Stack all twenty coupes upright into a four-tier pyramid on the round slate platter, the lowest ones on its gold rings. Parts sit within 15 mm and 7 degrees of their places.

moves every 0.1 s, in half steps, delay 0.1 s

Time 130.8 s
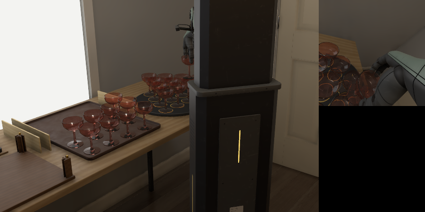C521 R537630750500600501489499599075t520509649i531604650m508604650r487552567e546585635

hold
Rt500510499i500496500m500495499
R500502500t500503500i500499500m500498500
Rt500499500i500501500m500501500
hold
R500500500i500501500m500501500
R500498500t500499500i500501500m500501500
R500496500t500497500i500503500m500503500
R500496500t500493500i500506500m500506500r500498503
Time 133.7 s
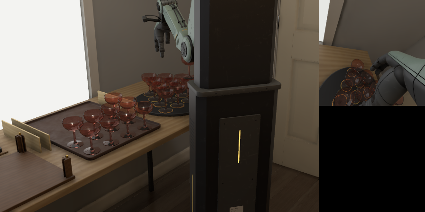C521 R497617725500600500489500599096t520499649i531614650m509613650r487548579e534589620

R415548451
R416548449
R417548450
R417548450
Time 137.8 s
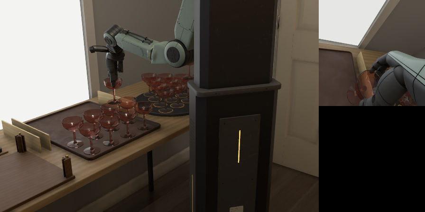C521 R447638696500600500489500599076t519508648i531604650m508603650r487550568e520589611

R550440544m501493500r499502499
R565452555
R573462561
R576468564
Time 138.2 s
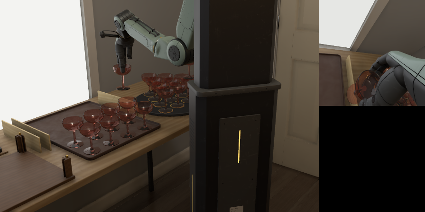C521 R459625706500600500489500599076t519508648i531604650m509603650r486552567e523589614

R578472565
R580478564
R580484564
R579488566
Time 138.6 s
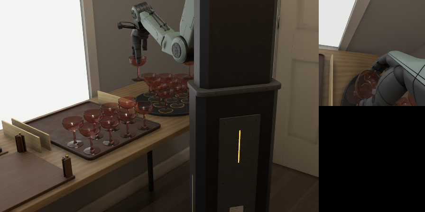C521 R476620721500600500489500599076t519508648i531604650m509603650r486552567e527588620

R581492567
R581496567
R581496567
R581496567
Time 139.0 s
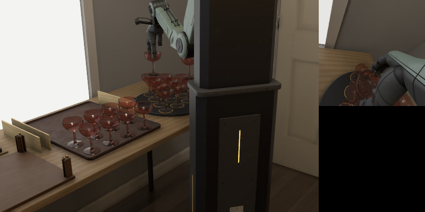C521 R494619736500600499489501599076t519508648i531604650m509603650r486552567e531586628

R578498565
R572502558
R557506547
R543508536
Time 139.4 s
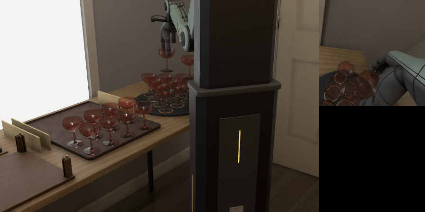C521 R511619750500600499489501599076t519508648i531604650m509603650r486552567e535582638

R526510521
R511510510
R504506502
hold
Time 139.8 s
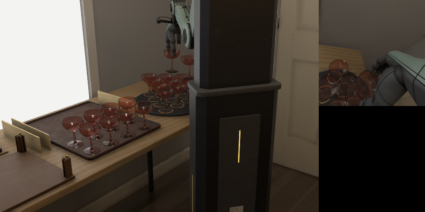C521 R516622754500600500489500599076t519509648i531604650m509603650r486552567e537581641

hold
R500514500
R499528502
R499530502
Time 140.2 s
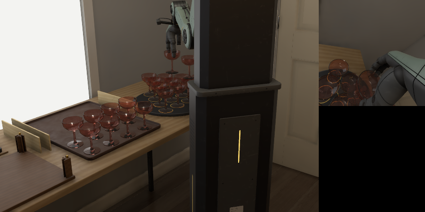C521 R516624754500600500489500599076t519509648i531604650m509603650r486552567e537581641

R500524500
R501518498
R500510500
R500504500
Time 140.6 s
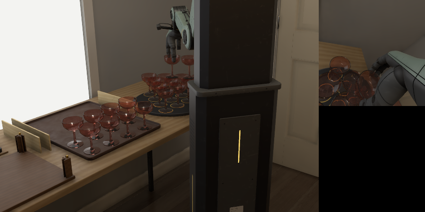C521 R516629754500600500489500599076t519509648i531604650m509603650r486552567e538581640

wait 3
R500502500t500507500i499497500m500496499
Rt500499500i500499500m500499500
Ri500501500m500501500
R500500500i500501500
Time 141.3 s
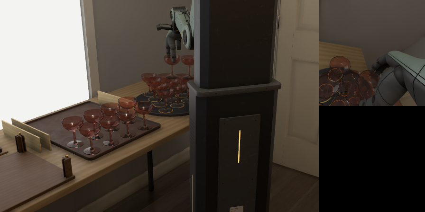C521 R516629754500600500489500599077t519508648i531604650m509603650r486552567e538581640

R500498500t500499500i500502500m500502500
Ri500502500
R500496500t500495500i500505500m500505500r500500501
Rt500494500i500505500m500506500r500498505
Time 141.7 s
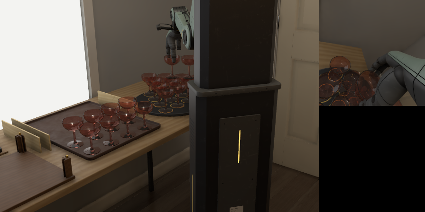C521 R516629754500600500489500599081t519506648i531606650m509605650r486552567e538581640

Rt500496500r500499506
R500498500i499501500r500499506
Rr501499506
Rm499500500r501499505
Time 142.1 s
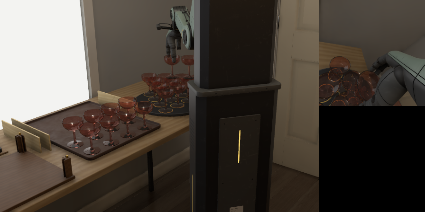C521 R516629754500600500489500599090t519501648i531611650m509611650r486550574e538581640

R500498500t500501500r501498505
R500486500r500499503
R500472500
R497450496
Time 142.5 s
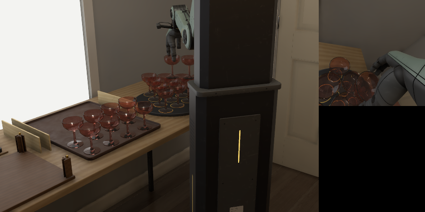C521 R516626754500600500489500599090t519502648i530610650m508611650r487549579e538581640

R492434489t500499500i500501500m500501500
R480436473t500497500i500503500m500503500
R464450454
R448470436498498499500
